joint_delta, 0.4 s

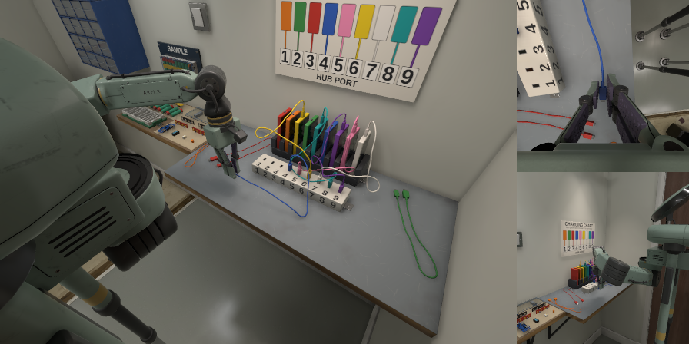R joints -87 104 73 134 -118 -86 -130, 531 59 84, -2 -14 -99, -99 15 0, 12. Torso joints 586. Base. Camera 168 -330 534, 58 47 -66, 60 -80 -4

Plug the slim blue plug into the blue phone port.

R670456468331411352825497
